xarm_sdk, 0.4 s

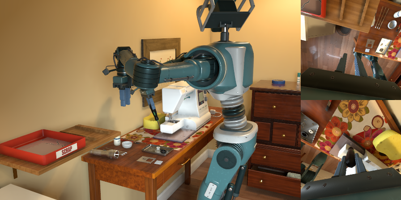R 513 -189 947, -27 -18 -95, 79 -61 -11, 25. L 358 328 1095, 1 0 -100, 1 -100 0, 24. Base. Camera -365 1397 1382, 48 -85 -21, -87 -49 -2
right.set_servo_cartesian([512.7, -189.3, 947.5, -173.4, 17.6, 54.2])
right.set_gripper_position(195)
left.set_servo_cartesian([358.5, 327.8, 1095.1, 179.7, -0.3, 0.4])
left.set_gripper_position(188)
base.move(0.0, 0.0, 0.0)

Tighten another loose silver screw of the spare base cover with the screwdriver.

right.set_servo_cartesian([512.0, -189.7, 949.5, -163.6, 9.3, 94.6])
right.set_gripper_position(2)
left.set_servo_cartesian([358.3, 327.5, 1095.0, 179.7, -0.3, 0.4])
left.set_gripper_position(191)
base.move(-0.2, -0.1, 0.0)
